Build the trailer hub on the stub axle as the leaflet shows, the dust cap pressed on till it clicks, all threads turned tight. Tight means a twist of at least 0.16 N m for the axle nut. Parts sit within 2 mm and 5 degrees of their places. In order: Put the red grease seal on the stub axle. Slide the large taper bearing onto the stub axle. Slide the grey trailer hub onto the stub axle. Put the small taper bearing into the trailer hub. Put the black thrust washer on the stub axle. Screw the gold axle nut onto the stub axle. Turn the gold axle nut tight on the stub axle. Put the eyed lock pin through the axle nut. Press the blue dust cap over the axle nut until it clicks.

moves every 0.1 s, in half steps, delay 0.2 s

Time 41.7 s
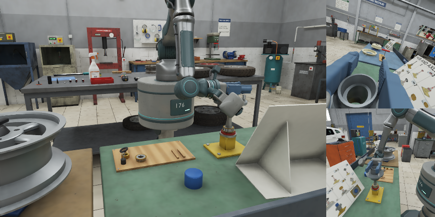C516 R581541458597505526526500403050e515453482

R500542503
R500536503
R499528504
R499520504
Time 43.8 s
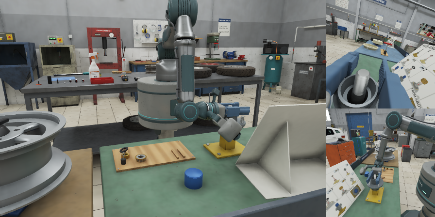C516 R581560458597505526526500403050e516469475

hold
hold
R499498504500500500520
hold
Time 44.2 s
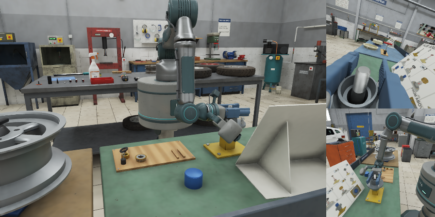C516 R581561458597506526526500403050e516469475

R500500503
hold
R502502501
R501500498
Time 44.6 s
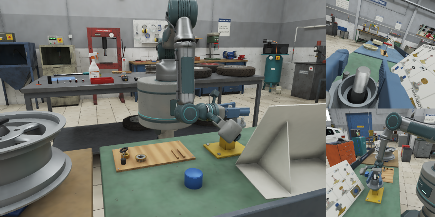C516 R581561458597505526526499403070e516469475

R500498497
R500498500
hold
hold
